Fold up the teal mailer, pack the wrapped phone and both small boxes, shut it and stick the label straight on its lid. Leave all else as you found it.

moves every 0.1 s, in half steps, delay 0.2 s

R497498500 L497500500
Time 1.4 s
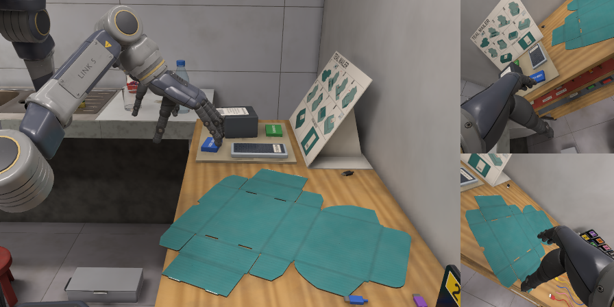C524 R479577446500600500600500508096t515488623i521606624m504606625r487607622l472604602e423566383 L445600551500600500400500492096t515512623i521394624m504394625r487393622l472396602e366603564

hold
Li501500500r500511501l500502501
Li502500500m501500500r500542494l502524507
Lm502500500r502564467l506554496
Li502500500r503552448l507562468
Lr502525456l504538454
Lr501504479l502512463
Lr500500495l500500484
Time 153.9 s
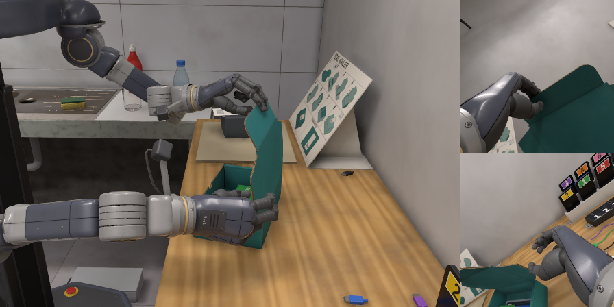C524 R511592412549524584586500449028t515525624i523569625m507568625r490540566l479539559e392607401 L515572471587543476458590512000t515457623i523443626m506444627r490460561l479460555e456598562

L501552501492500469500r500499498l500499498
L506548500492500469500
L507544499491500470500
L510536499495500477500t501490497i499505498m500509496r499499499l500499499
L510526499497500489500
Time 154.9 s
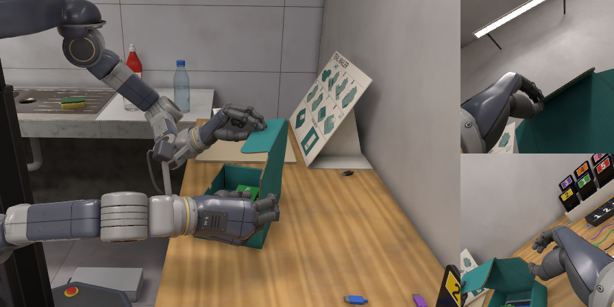C524 R512592412549524584586500449028t515525624i523569625m507568625r490540566l479539559e392607401 L516582471595516473485599504000t516459624i524444626m507445626r490458556l478458551e449605564

L506464500510500534500
L503478500507500521500
L500492500
L499498501
hold
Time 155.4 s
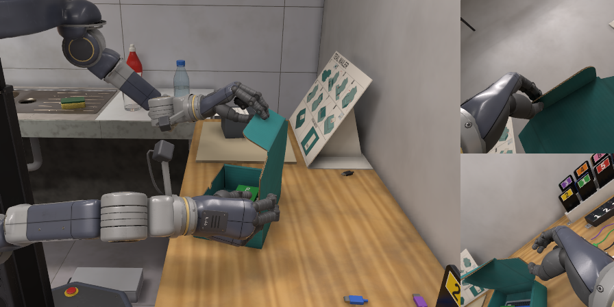C524 R512592412549524584586500449028t515525624i523569625m507568625r490540566l479539559e392607401 L516575471587543476459590512000t515459624i524445625m507445627r490457556l478458551e452603561

hold
hold
L501496501501500504500t500495498i500502499m500504498
L503490500501500507500t500501500i500501500m500501500
L503488500503500509500t500501500i500498500m500498500
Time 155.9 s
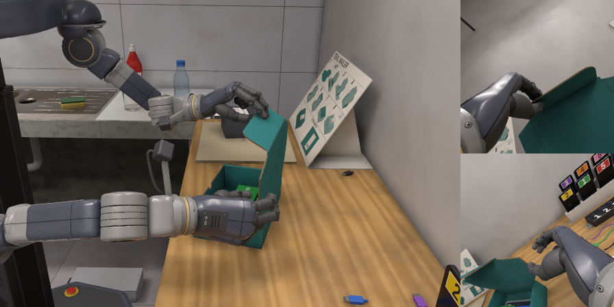C524 R512592412549524584586500449028t515525624i523569625m507568625r490540566l479539559e392607401 L516575471587543476459590512000t515459624i524445625m507445627r490457556l478458551e452603561

L499486501503500509500t500502500i500497500m500497500e517484498
L479476509501500507500t500503500i500496500m500496500e513486502
L460464522500502508500t500508500i500492500m500491499r500501502l500501501e504492507
L468472542494506517500t500513500i500489500m500488499r500502504l500502504e495498524
L487486556489510527500i500492500m500491499r500501503l500501503e490500542
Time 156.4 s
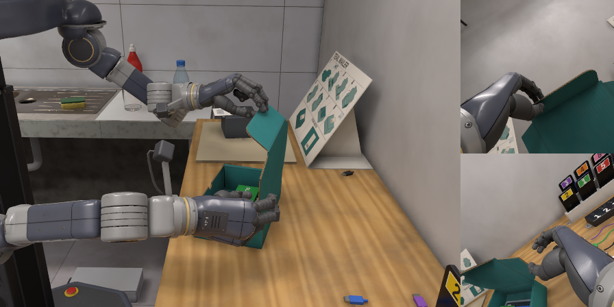C524 R512592412549524584586500449028t515525624i523569625m507568625r490540566l479539559e392607401 L514571472583550476452587513006t515462624i524441626m507441627r490457556l478458551e455600560

L503498561488512531500r500501506l501501505e486500549
L510502560486512532500l501501504e483498552
L511504558486510532500r500501505l501501504e483494552
L511506558486512532500r500500502l500500502e482492550
L513508557485512531500r500500502e480490552
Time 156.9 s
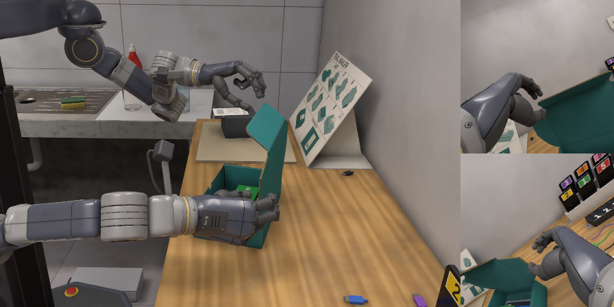C524 R512592412549524584586500449028t515525624i523569625m507568625r490540566l479539559e392607401 L512569486565566463432573511027t515474624i524432626m507431626r490459563l479461558e452600571

L516508554485512531500l500500501
L517512547484510529500
L520516539480510528500
L525518532477508525500
L528520529474506525500
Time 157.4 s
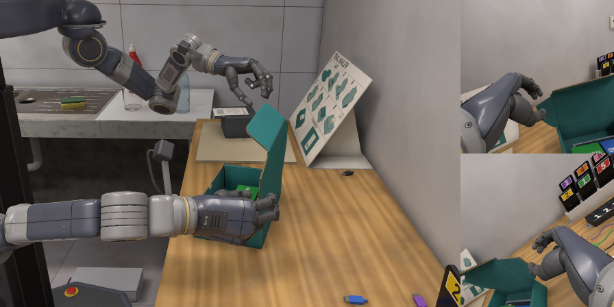C524 R512592412549524584586500449028t515525624i523569625m507568625r490540566l479539559e392607401 L516572499540575447415552510028t515474624i524432626m507431626r490460566l479461560e447597584

L529524522474504525500
L531524518474504522500
L531524515473504521500e492508500
L531524515471504522500e493508498
L529526516471502522500e494508494
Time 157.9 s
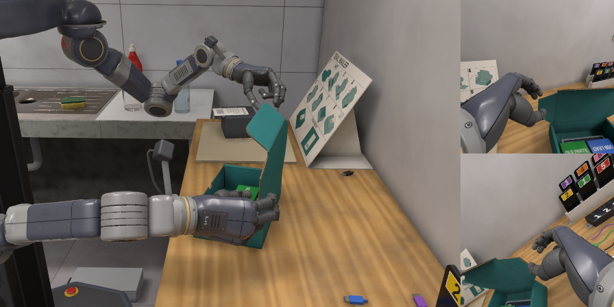C524 R512592412549524584586500449028t515525624i523569625m507568625r490540566l479539559e392607401 L524578505521566428406534504028t515474624i524432626m507431626r490460566l479461560e442600586

L529526516473502521500
L532524516473502521500
L532526514471504522500
L531528512471504522500
L528530506474504519500
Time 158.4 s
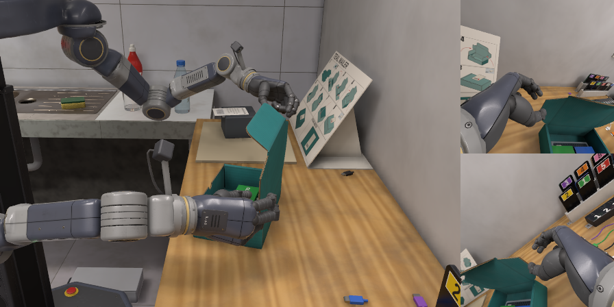C524 R512592412549524584586500449028t515525624i523569625m507568625r490540566l479539559e392607401 L531584508508549413401516500028t515474624i524432626m507431626r490460566l479461560e441602585

L523530492483502514500
L516526482488500508500
L506514486
hold
L497498500
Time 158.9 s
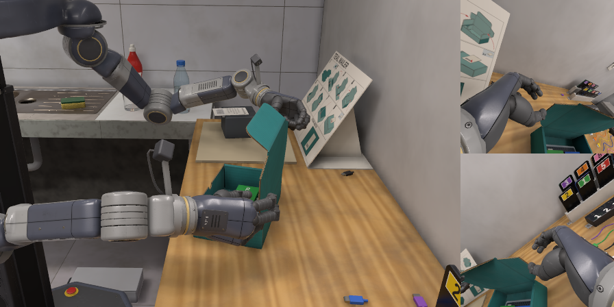C524 R512592412549524584586500449028t515525624i523569625m507568625r490540566l479539559e392607401 L539592507499531405400500501028t515474624i524432626m507431626r490460566l479461560e443604579

hold
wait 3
L499496499
hold
L497498500
hold
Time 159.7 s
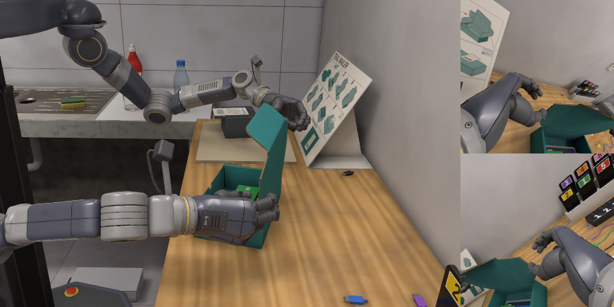C524 R512592412549524584586500449028t515525624i523569625m507568625r490540566l479539559e392607401 L539592507499531405400500501028t515474624i524432626m507431626r490460566l479461560e443604579

hold
R498498510t500503500i500496500m500495500 L495498491t500496501i500506500m499506500
R501498518 L492498483
R504498527i500496500m500495500 L489500477t500496500i500506500m500506499
R505498528t500503500i500496500m500495500 L489500474t500495500i500506500m500506500
R506500530i500496500m500495500 L487500471t500495500i500506500m500506500e503498500
R505498528t500503500i500496500m500495500 L487498471t500495500i500506500m500505500e503498500
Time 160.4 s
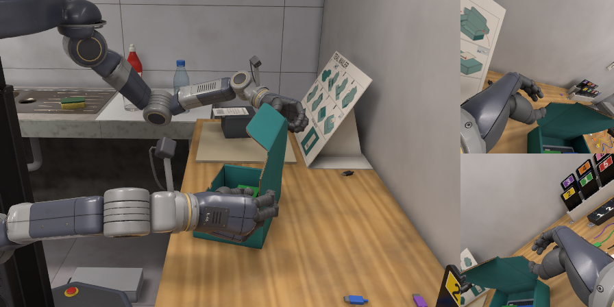C524 R513592415549524584586500449021t515528624i523565625m507564625r490540566l479539559e393608402 L538592503499531405400501501019t515471625i524438626m506437626r490460566l479461560e443605578

R501498524t500503500i500496500m500495500 L491498479t500495500i500506500m500506500
R501498518i500496500m500495500 L493498484t500495500i500506500m500506500
Rt500503501i500496500m500495500 L495498491t500495500i500505500m500506500
Rt499503501i500495500m500495500
Rt499504500i500495500m500496500 Lt501492497i498505498m500504497r500500499l500500499
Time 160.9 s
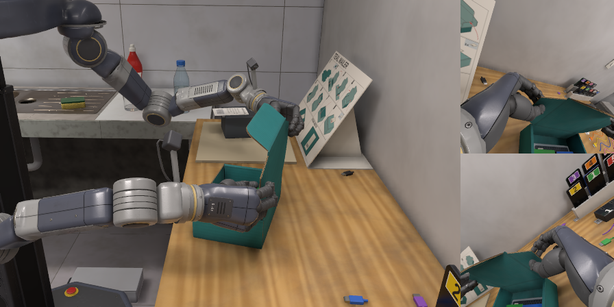C524 R514592422549524584586500449011t516532624i523559625m507556625r490540566l479539559e393609404 L535592497499531405400500501003t515464625i524446626m506446626r490460566l479461560e443605577

Rt500506500i500495500m500499500 Lt502484493i497508496m499507495r500500497l501500497
Rt500506500i500496500 Lt502478490i497510495m499510494
Rt500502500i500499500m499498499 L499498501500498500500r500500497
Rt501508497i499496498m499492497r500500499l500500499 Lt503480492i497510496r500500497l501500497
R494500503500504500500t502517493i498492496m499488494r500500497l500500497 L494498503500496500500t503477491i497512495m499512494
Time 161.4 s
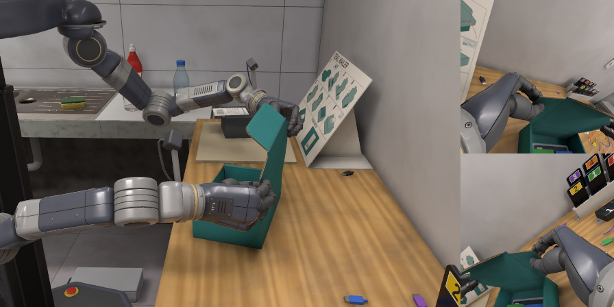C524 R514592422549524584586500449002t515536625i524553626m507553626r490540566l479539559e393609404 L535592496499531405400500501000t515462624i523449625m506447625r490460564l479461558e443605577

R486500505500512500500t503525489i497489495m499486492 L487500504500488500500t503476490r500500497
R479500509499520501500r500500497l501501497 L479500504500480500500i497512495r500500497l500500498
R476500512500526500500t503524489i497489495m498485492r500500497l501501498 L472498502500476500500m497512493l500500498
R474504514500528500500i498490496l501501498e471530536 L470498501500474500500
R476504518500528500500r500500497l500500498 L469500496500474500500m496513493r500499498l500499499
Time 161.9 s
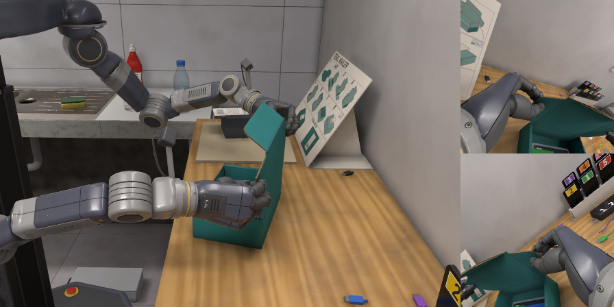C524 R512592423556524579582500442000t514538624i523550624m502551626r490540563l479539556e390612406 L533592497508531405400500492000t516461624i526449625m509447625r490460560l479461554e439608577

R478502521500526500500 L470500492500472500500
R480500525500526500500t503523490m497484491r500501497l500500498 L471500489500472500500
R481500529501526501500 L469502485500474500500t505477490m501514492r499499499l500499499
R485502534501526501500 L471504481500474500500
R488502536500526500500i497489495r500501498l500501498 L472504477499474501500
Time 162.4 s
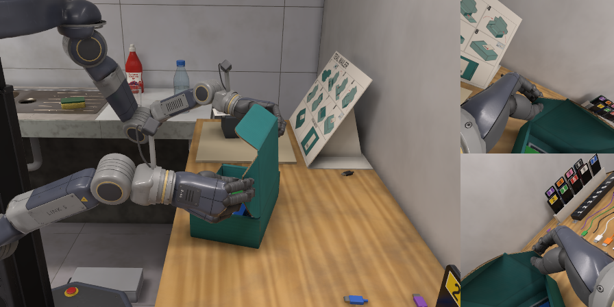C524 R507592425575524562564499423000t515539624i523551625m508552626r490540559l479540553e383620420 L527592498532531411406501466000t513460624i524450625m503447626r491459557l479460552e428618569

R491502537500526500500 L474502475499474501500i495513494m500512493r500498499l500499499
R493502537500526500500 L477504473500476500500
R496504537500526500500m497486492r499502499l500501500 L480504470501476501500
R501504535501528501500 L480506470500474503500m503510495
R505504537501526501500 L482506467500474503500
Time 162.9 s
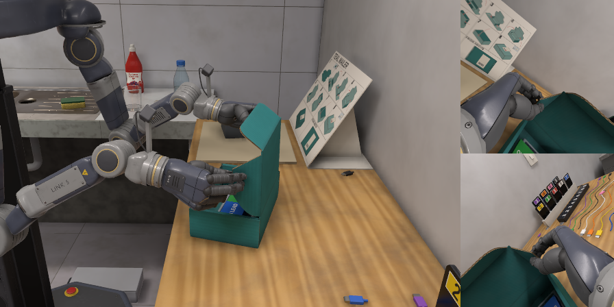C524 R504592431588524540542500409000t516538624i523550625m507550625r490542556l478541551e382625433 L522592494554530422418501443000t514461624i522448626m502449624r490457556l478458551e421623558

R505504540500524500500 L484508466501476501500
R502508545500522500500t500526489i498491496m497487493 L480510461500480500500
R492514544500514500500 L470516465500488500500t501475489
R481526538 L462526478e483506500
R471536533 L458538485500506503500
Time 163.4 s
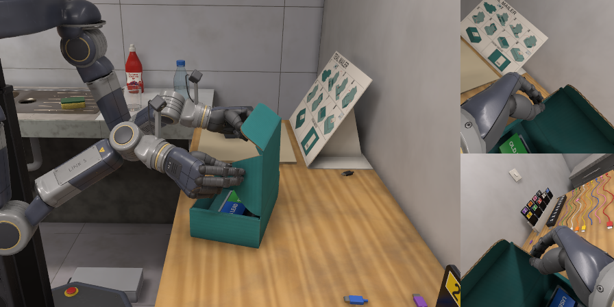C524 R503593437596524515515500401000t516537625i524551625m508551626r489543556l478542551e388624436 L518592490573530438435501424000t517462624i521447626m507447625r490457556l478458551e424622551

R471544530 L459546489
R475550526i496488495m497483490 L465552489t501477490m497515493
R480554522 L472558491
R485550519 L478554491
R493544515 L488548490
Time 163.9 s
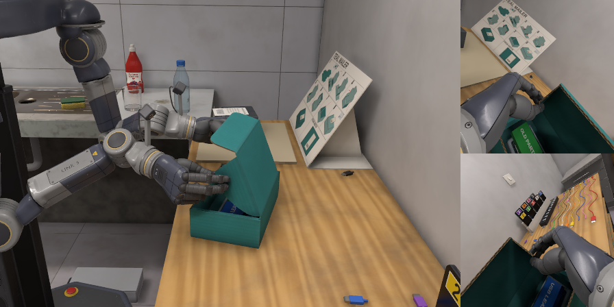C524 R495600441597523511511499401001t515537624i525553626m508553627r489543556l478542551e378626441 L509599491576528441439501421001t515461624i522445627m507445626r490457556l478458551e413625552

R500534514 L495536489
Rt505525490i495487495 L498524486
hold
hold
L500512492t501489496i500510497m500507496
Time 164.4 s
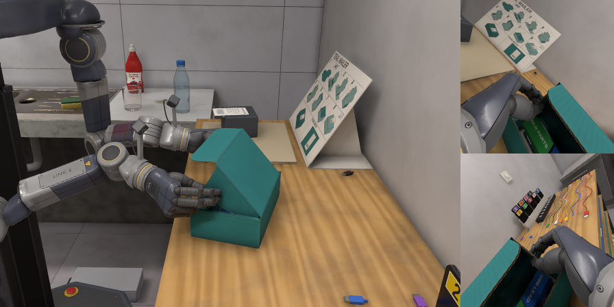C524 R492607442597522512512499401001t513537624i524553626m508553627r489543556l478542551e370627445 L506607492576528441438501421000t514461624i522444627m505446626r490457556l478458551e404626552

L502510496503506506500t499500500i500501500m500501500
L503508500t500502500i499499500m500498500
Ri498487494m496482489 L501506504t500502500i499497500m500497500
L498502507t500503500i500495500m500496500
L493498507t500508500i499493499m500491500r500501502l500501501
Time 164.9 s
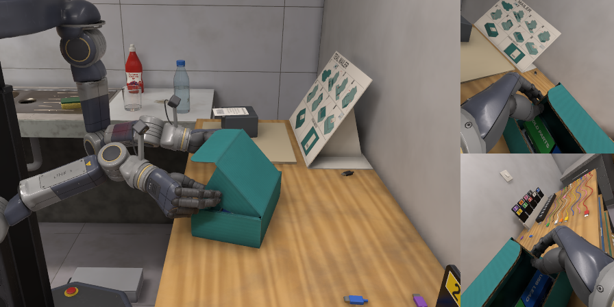C524 R492608442597523512513499401000t514537624i522553626m508553627r489543556l478542551e370627445 L507607492575529440437501422004t514463624i522442627m505445627r490457556l478458551e403627552

L486498508t501516500i500485497m500483499r500504504l501502505
L477498511t501523500i500473497m501478498r500501505l500501504
Rt506525490m496481489 L463498516t501525500i501477498m501478498r500501503l501502504
L453500520t500516500i501486500m501484500r500499505l500501504
L461496532501506501500i501497500l501501504
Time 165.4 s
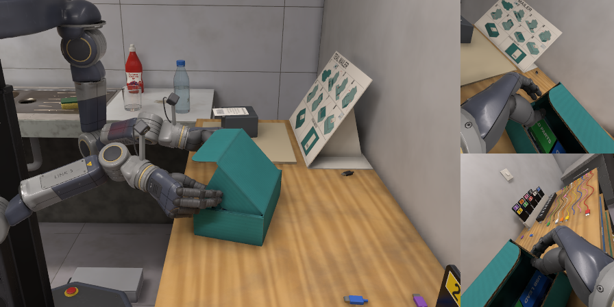C524 R492608442596523513513499401000t513538624i523552625m508553627r489543556l478542551e370627445 L504607495573531439436500423037t515478624i522425625m505428626r490460559l478460554e398627552

L476492545504514504500i501501501m500498501
L495488549507522507500r500500502
L507486545510528507500l500500501
L515482539511530506500r500501501
L515478530513532507500r500501501
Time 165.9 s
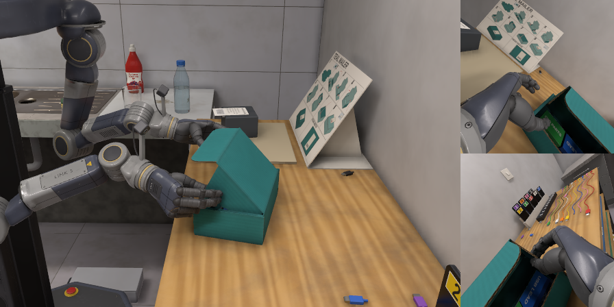C524 R492608443596523513514500401000t514537624i523552625m507552626r489543556l478542551e370627445 L496606504566535433429500430067t515494624i523412625m506413626r490459565l479461559e381625550

L514474520517532509500
Rt506525489i498489495 L512468510520532509500
L513464502524528510500
L511462495527526511500
L510460490528524509500
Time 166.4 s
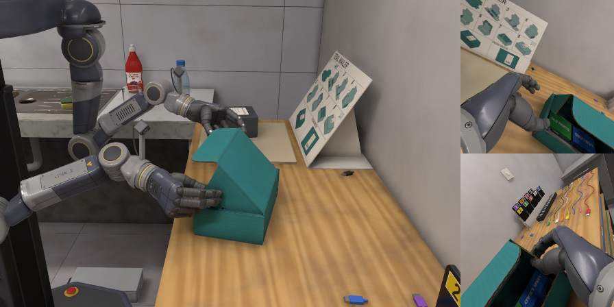C524 R492608443596523513514499401000t514537624i523552625m507552626r489543556l478542551e370627445 L499600511542549424412502453066t515494624i523413626m506413626r490460566l479461560e395627550

L510458488530522508500
L510458485530522508500
Ri498489496m497481488 L510458482528522509500
L509462478528522509500
L506464475528522509500
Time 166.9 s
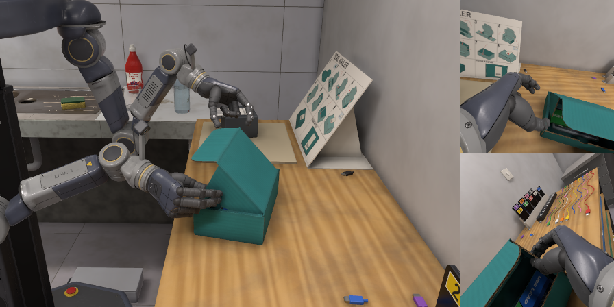C524 R492608443596523513514499401000t514537624i523552625m507552626r489543556l478542551e370627445 L502591509522569431404504473066t515494624i523413626m506413626r490460566l479461560e427621554

L506470469528522509500
L505476462528520512500
L501484452527520513500e563438485
L496492443527522513500
L496500438527522513500
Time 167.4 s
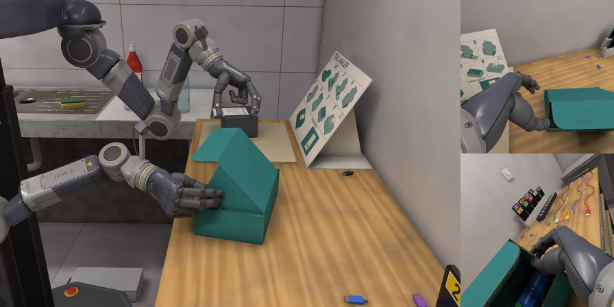C524 R492608443596523513514499401000t515537624i524552626m506551626r489543556l478542551e370627445 L504582501500588452400498495066t515494624i523413626m506413626r490460566l479461560e452605553

L495504433525520515500
L495504431525520515500
L495504431525520515500
L492506430525520515500
L492506430525520515500
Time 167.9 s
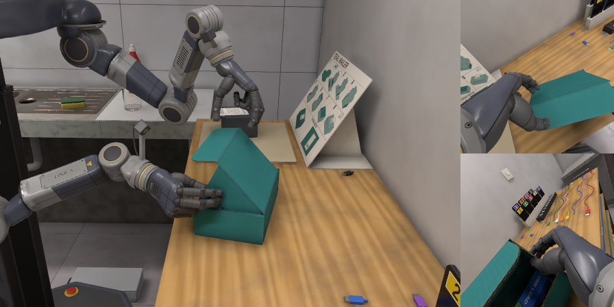C524 R492608443596523513514499401000t515537624i524552626m506551626r489543556l478542551e370626445 L502582485480595477402482513066t515494624i523413626m506413626r490460566l479461560e463590543

L493510429525520515500
L492518428525520515500
L490530440518514510500
L491538462508506503500
L495528483
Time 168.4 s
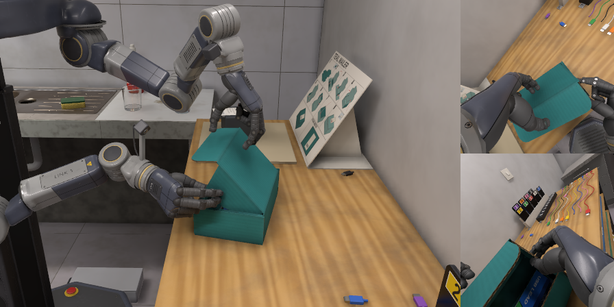C524 R492608443596523513514500401000t515537624i524552626m506551626r489543556l478542551e370626445 L500585467464593507410463525066t515494624i523413626m506413626r490460566l479461560e466574525

L499512496
hold
hold
hold
hold
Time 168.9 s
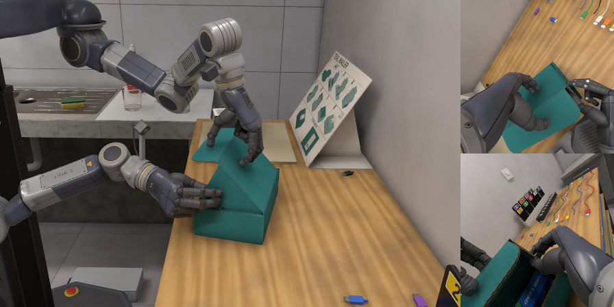C524 R492608443596523513514500401000t515537624i524551626m506551626r489543556l478542551e370626445 L499591461463592511412461526066t515494624i523413626m506413626r490460566l479461560e465574521

L498498504
hold
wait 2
L497506511495496486500t500493500i500506500m500507500
L495512521492490472500t500487500i500511500m500512500
L494514520491492467500i500511500m500512500e495548541
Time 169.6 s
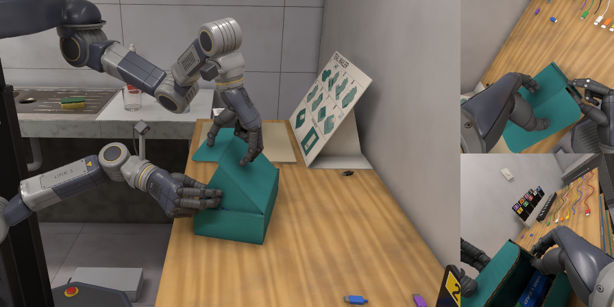C524 R492608443596523513514500401000t515537624i524551626m506551626r489543556l478542551e370626445 L499591461463592511412461526066t515494624i523413626m506413626r490460566l479461560e465575521

L496512510492498466500t500498500i500499500m500500499e493540537
L497514503494500470500t500496500i500497500m500500499r500500499l500500499
L500512503494500473500r500500498l500500498
L501510501494500476500r500500497
L501510501495500477500t499497500l501499498
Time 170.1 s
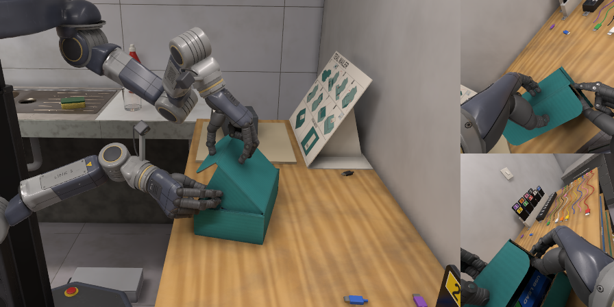C524 R492608443596524513514500401000t515537624i524551626m506551626r489543556l478542551e370627445 L499594464490599502403490524052t516487624i523420626m506420625r490460566l479461559e463586530

L501510501496500479500r500499499
L504510502495500480500
L504510502496500484500
hold
L504506502499500496500
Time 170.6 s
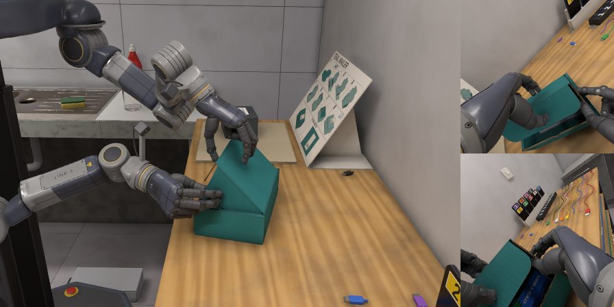C524 R492609443596524513514499401000t514537624i524551626m506551626r489543556l478542551e370627445 L500595463511599497404511524051t516486624i523419626m506420625r490459563l479460557e460592535

hold
L501504501
hold
hold
hold
hold
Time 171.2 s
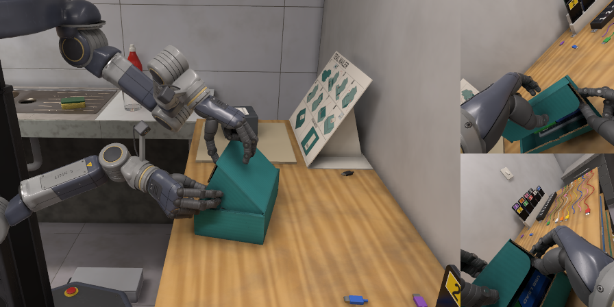C524 R492608443596524513514499401000t515537624i525551626m506551626r489543556l478542551e370627445 L501596463515599496404515524052t515486624i523419626m506420625r490459563l479460557e460594536

hold
hold
Rt506525490i497488495
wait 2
Rt503514495i497494497m499490494
R499498501t500502500i499500500m500499500
R499496501t499499500i500502500m500502500
R497496503t500498500i500503500m500503500
R494496503t500497499i500504500m500504499
R490494501t500494500i499508500m500510500r500499502l500499501
R484494501t500486500i500516500m500516500r500498504l501498503
R474496502i499514500m500516500r501497505l501498506
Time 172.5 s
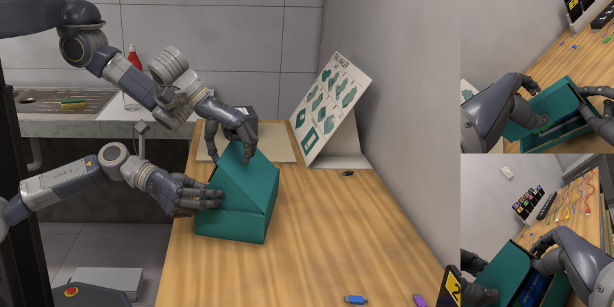C524 R492608443596524514515500401005t515534624i525555626m506554626r489543556l478542551e370627445 L501596463515599496404515524052t515486624i523419626m506420625r490459563l479460557e460594536

R460498505t500493500i499511500r500499506l501499503
R450498506i499504500r500500504l500500502
R451496492500494503500r500501503l500500502
R458492476498488504500r500500502
R471490467498480507500r500500502
